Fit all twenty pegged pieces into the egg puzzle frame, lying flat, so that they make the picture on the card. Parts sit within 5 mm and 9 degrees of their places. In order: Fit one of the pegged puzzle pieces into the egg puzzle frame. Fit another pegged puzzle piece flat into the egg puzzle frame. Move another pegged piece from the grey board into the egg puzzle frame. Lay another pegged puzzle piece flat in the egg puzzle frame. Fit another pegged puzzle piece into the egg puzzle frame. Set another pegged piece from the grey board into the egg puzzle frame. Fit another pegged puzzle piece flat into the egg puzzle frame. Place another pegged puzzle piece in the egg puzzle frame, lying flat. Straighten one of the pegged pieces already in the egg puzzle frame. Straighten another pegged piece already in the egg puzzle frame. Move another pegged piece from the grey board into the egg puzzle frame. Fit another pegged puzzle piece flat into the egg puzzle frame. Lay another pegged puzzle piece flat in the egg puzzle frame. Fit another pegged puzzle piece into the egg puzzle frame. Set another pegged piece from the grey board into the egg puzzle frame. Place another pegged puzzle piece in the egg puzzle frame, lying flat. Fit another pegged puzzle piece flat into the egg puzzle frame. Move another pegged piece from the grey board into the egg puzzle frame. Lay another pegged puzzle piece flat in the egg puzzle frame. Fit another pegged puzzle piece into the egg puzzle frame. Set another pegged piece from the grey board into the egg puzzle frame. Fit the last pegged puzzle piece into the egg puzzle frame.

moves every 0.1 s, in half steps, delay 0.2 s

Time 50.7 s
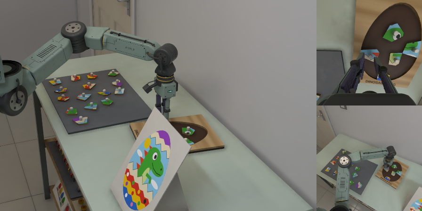C528 R513723645500600500542500409025e428658676

R424486562499520502500e421520548
R418494566499520502500
R413500570499520502500
R413500569500520500500
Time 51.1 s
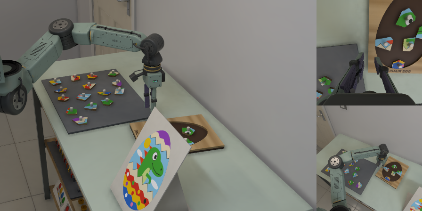C528 R501717654500600500530500405028e415658684

R413500569500520500500e403506526
R414500567499520502500e406504519
R413500569499520502500e406506513
R413502569499520502500e407512509
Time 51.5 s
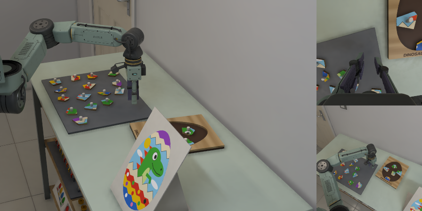C528 R481717670501600500514500401028e395661691

R419502564501520503500e418512504
R425504560502520501500e422500497
R440510548500520500500e436498494
R452514538499518502500
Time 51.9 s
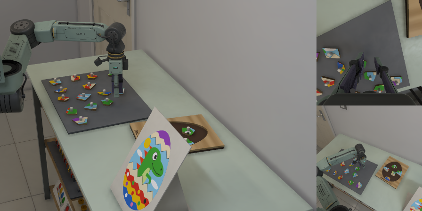C528 R464717684500600500499500400028e376663693

R470518523499516502500
R484518514502510501500
R494514506500504500500
R497510501500502500500
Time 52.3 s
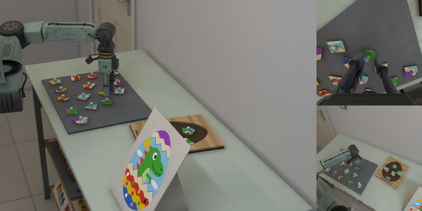C528 R455720691500600500487500401028e365664693

hold
hold
hold
R500514500
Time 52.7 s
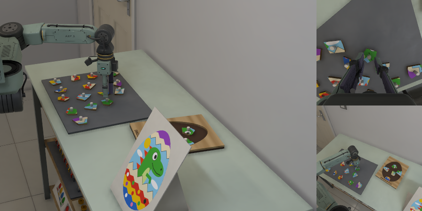C528 R454722691500600500485500401028e364666693

R499528502
R497532501
R498526499500500500472
R500516500e500500500
R500510500
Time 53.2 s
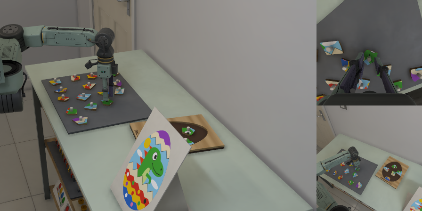C528 R454726692500600500485500401028e364668693

hold
hold
R500500500
hold
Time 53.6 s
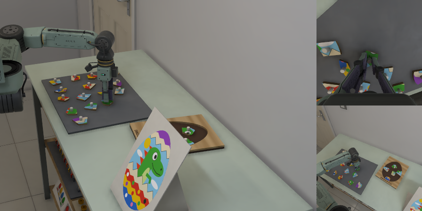C528 R454729692500600500485500401011e363668693

hold
hold
R500482500
R503462497500498500500
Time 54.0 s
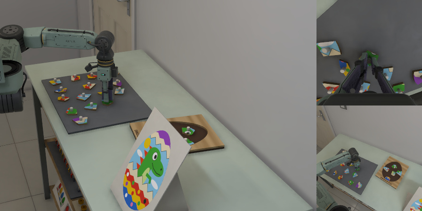C528 R454729692500600500485500401009e363668693

R515454488500486500500
R528458476500472500500
R546468461500464500500e550466497
R562476448500460500500e565464496
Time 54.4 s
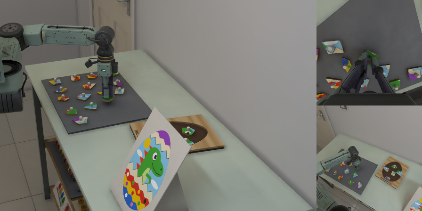C528 R455723691500600500489500401009e365666693

R573488439500460500500
R581494434500460500500
R585498431500460500500e593482489
R585498429501460498500e593480483
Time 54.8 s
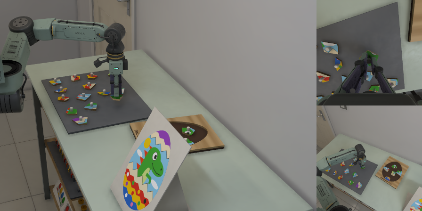C528 R467717681500600500517500401009e377659692

R584500428501460498500e592490480
R584500428499460497500e595516484
R585502429498460499500e597520478
R585502429500458500500
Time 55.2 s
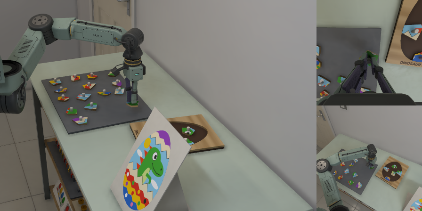C528 R484717666500600500544501410009e397656689

R583500430501460498500
R585498429501460498500
R585500431501460498500e587496447
R585502431501460498500e586494440
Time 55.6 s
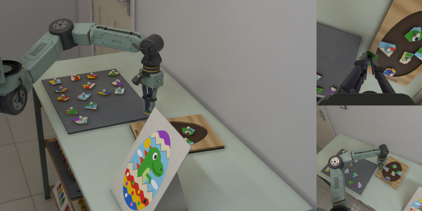C528 R502717651499600500568500427009e418658683

R580502433501460498500e578500439
R571502439501460498500e569504440
R558506451501460498500e553506449
R546510461501460498500e541504457
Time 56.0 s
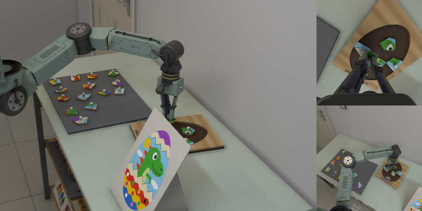C528 R519717637499600500586501449009e436658670

R530516477499470497500
R517516487499480497500
R506514496500490500500
R503510499500496500500
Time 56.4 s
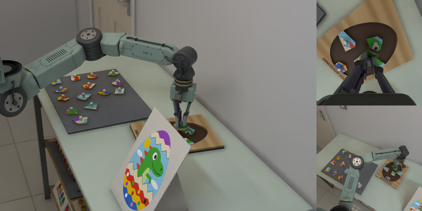C528 R529719628500600500596501472009e445660661

hold
R499502502
hold
hold
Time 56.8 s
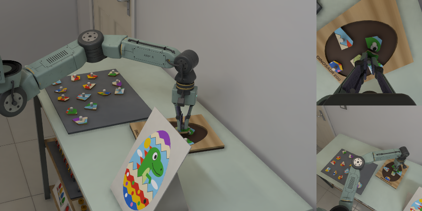C528 R530722627500600500598500478009e446661661

R500516500500498500500
R501530498500494500500
R500534500
R500524500
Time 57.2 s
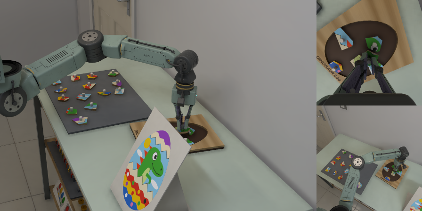C528 R530722628500600500598500478009e446661661

R500518500
R500512500500500500511
hold
R500502500
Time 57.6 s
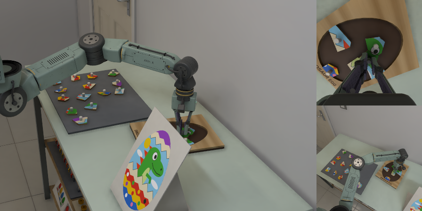C528 R530728628500600500598500481009e446664662

hold
hold
hold
R500480500
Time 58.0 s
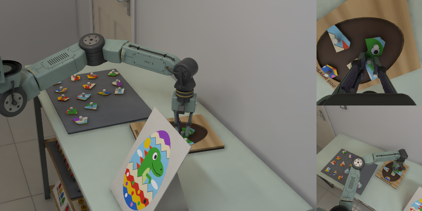C528 R530729627500600500598500481020e446665662

R496460501500502500507e497478497
R482452504500508500500e483468506
R462456510500512500500
R441466517500516500500
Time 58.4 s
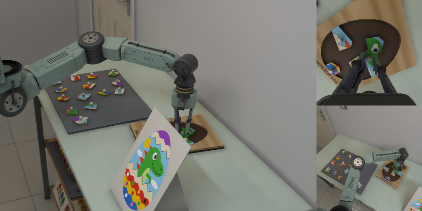C528 R529724628500600500598500480023e446663661

R423476519499518502500
R406486523499520502500e430502564
R395492526499520502500e420510569
R392498527500518500500e414506562
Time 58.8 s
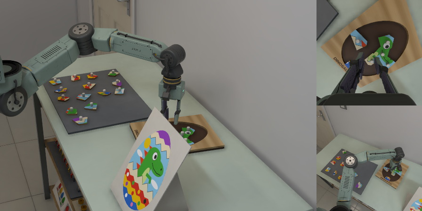C528 R519718630500600500595500470027e437657669

R390500528499518502500e406498555
R390500528499520502500e404498548
R392500529499520502500e404500542
R390502528499518502500e400502536
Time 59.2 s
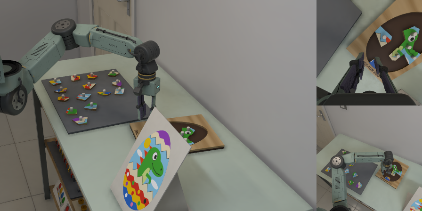C528 R494717636501600500590499456027e419658682

R388502527499518502500
R390500526499520502500
R390500526499520502500
R392500527499518504500e389516513
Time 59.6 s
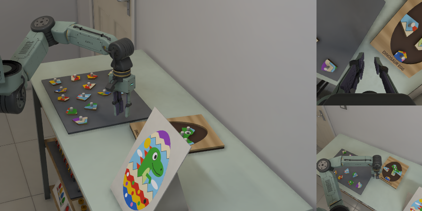C528 R474717641501600500584499446027e397658690

R392502527499518504500e385516505
R399502527499518502500e385508494
R404504525499520502500e390510488
R420510520499520502500e409518486
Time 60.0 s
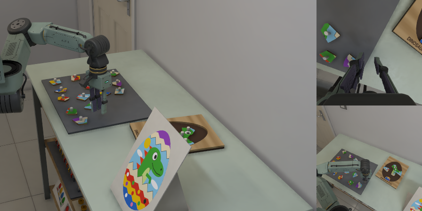C528 R449717648500600500575500433027e374661693

R441514515499518502500
R462518510499514502500
R479518505502510501500
R490516503
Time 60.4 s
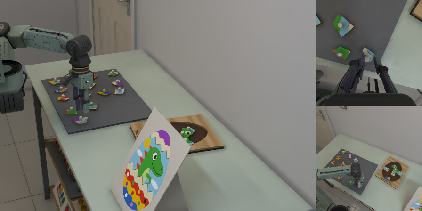C528 R435719651501600500565499424027e354665690

R497510501
R500504500499500502500
R500502500
hold
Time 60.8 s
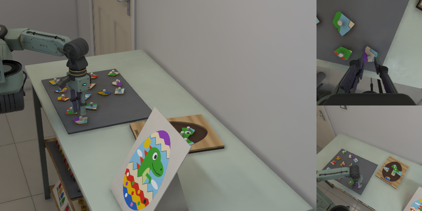C528 R433722652500600500563500422027e351668690

hold
R500514500
R500528500
R500532500
R500524500500500500473
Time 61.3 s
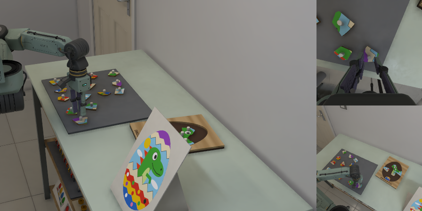C528 R433723652500600500563500422027e351668690

R498516499
R500510500
hold
hold
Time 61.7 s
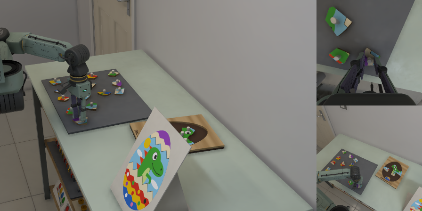C528 R433728652499600500563500422024e351671691

hold
R500482500
R500462500500502500500
R511454498501514498500
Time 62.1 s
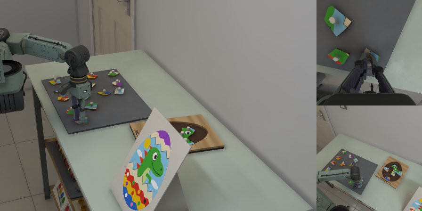C528 R433729652499600500563500422009e351671691

R527458495500528500500e531482507
R545468493500536500500e555484512
R561476490500540500500e576490515
R571488487500540500500e586494514
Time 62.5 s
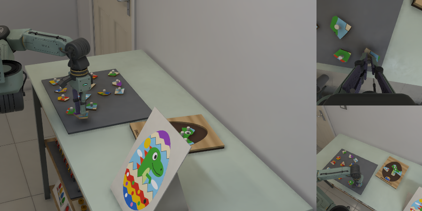C528 R434722652500600500557500418009e354668691

R579494486500540500500
R582498485500540500500
R579500486501540498500
R581500487499540497500
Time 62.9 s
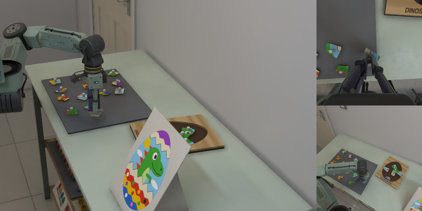C528 R449717649499600500529500404009e372667694

R581500487499538497500
R581502487501538498500e581502489
R581500487501540498500e578500486
R581500487501540498500e576504483
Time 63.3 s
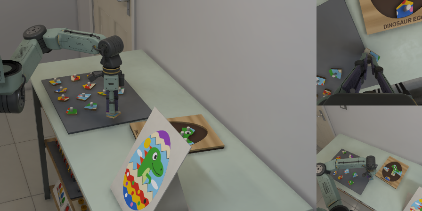C528 R466717646499600499501499400009e390669694

R582500485501540498500e575508481
R579500486501540498500e573504475
R582500485501540498500e572504473
R579500486501540498500e568506471
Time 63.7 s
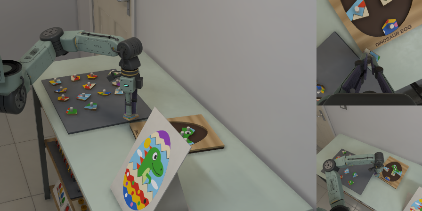C528 R483717643499600500473500404009e407669690

R579500486501540498500e567504467
R579500486501540498500e567502463
R583500488501540498500
R581500489501538498500
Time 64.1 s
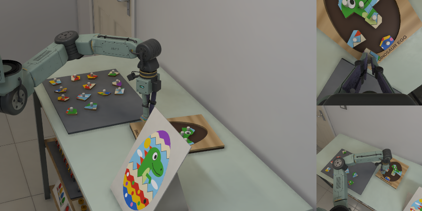C528 R499717640499600500446500416009e422670684

R579500486501538498500
R582500485501540498500
R581500487501540498500e558498445
R581500489501540498500e558498440
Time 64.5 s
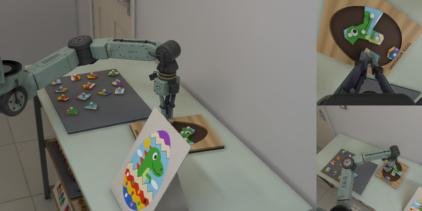C528 R516717637499600500425499434009e436671674

R581500487501540498500e559496432
R577502488501538498500
R570504489501538498500
R558506491499540497500
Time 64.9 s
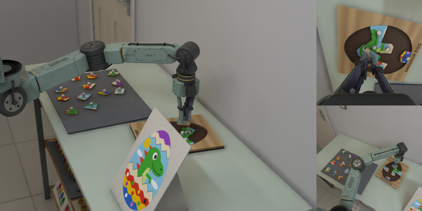C528 R533717634499600500409499459009e449671661

R545510493501538498500
R529514498501530498500
R517516500501520498500
R508514501501510498500
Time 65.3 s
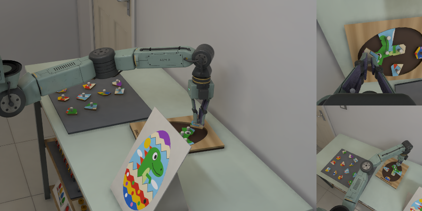C528 R545719632499600500401499485009e458672647

R502510501
R500506500
hold
hold
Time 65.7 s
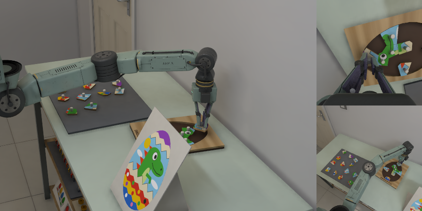C528 R547721632500600500400500495009e459674645

hold
R500516500500504500500
R498532499500506500500
R498534499
R500524500
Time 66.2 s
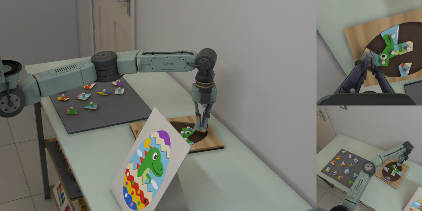C528 R547723632500600500400500495009e459675645

R500516500
R500512500500500500511
R500506500
R500502500
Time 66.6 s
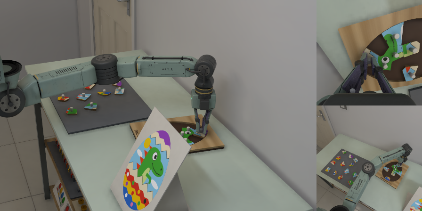C528 R547728632500600500400500497009e459678647

hold
hold
hold
R500480500e499484497
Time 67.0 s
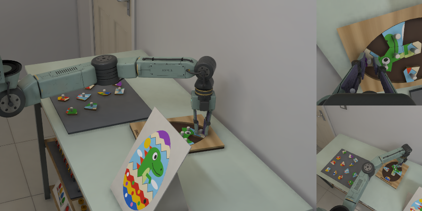C528 R547729632500600500400500497020e459678647

R497460501500500500508e499476497
R483450506e488470517
R464456517
R440464529
R421474535
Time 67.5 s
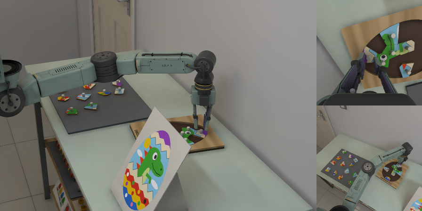C528 R546723632500600500400500497025e458674648

R406486542
R396494547e413496594
R390498551
R390498551
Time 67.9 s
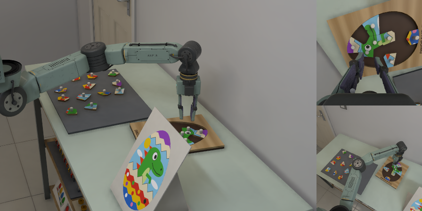C528 R531717639501600501400501497028e446672665

R393500548
R393502548e402504560
R390502550e395500553
R390498550e390488545
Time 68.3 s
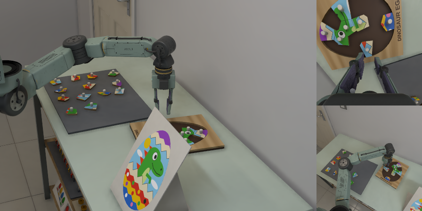C528 R509717650501600501400501497028e426673682

R391500548e385476535
R388500551e381482529
R390500550e386500522
R390500550e381510516
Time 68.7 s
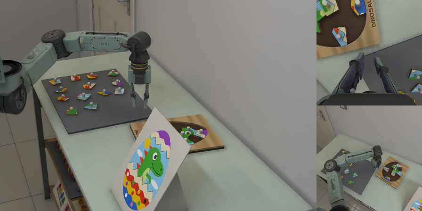C528 R489717658501600501400501497028e403671692

R392502550e387514508
R395500549e386508499
R398502546e381482487
R408504541e392478480
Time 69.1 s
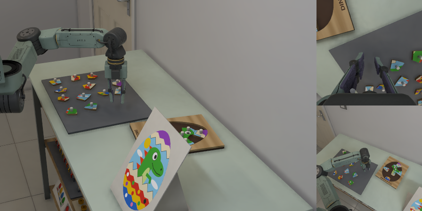C528 R464717670501600501400501497028e378672695

R423508536e415496482
R441514528e437512486
R462518518
R479518510
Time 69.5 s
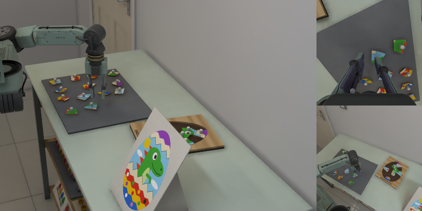C528 R445718678501600500400501497028e356670692

R490514505
R497510501
R500506500
hold
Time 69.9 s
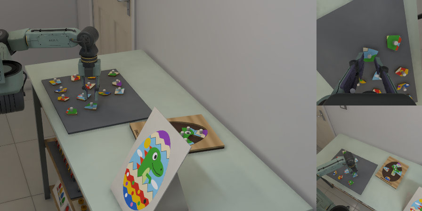C528 R439721681500600500400500497028e350673691

hold
hold
R500514500
R498526499
R498530499
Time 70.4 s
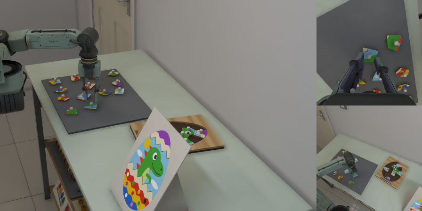C528 R439722681500600500400500497028e350673691

R500526500500500500472
R500516500
R500510500
hold
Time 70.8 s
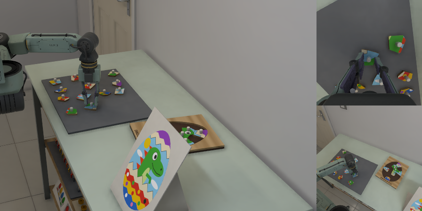C528 R439727681500600500400500497028e350676691

hold
hold
hold
hold
